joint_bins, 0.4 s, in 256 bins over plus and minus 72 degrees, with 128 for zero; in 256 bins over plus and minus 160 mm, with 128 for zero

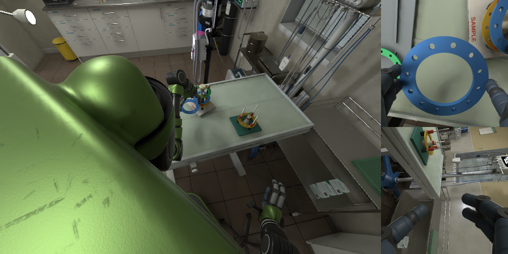R joints -25 -35 144 0 -68 1, 408 -71 197, 90 40 -17, 16 7 99, 49, tips 0 -34 145, 12 33 146, -12 33 146. L joints 48 15 112 36 -104 133, 435 525 162, 0 1 -100, 96 -26 0, 117, tips 0 68 146, 12 -66 147, -12 -66 147. Torso joints 655. Base. Head 52 57. Camera 75 57 812, 34 43 -84, 79 -62 0

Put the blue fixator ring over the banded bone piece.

128 128 128 128 128 128 100 128 128 128 128 128 128 128 128 128 106 133 126 118 134 145 207 128 128 128 128 128 128 128 128 128 128 128 128 128 128 128
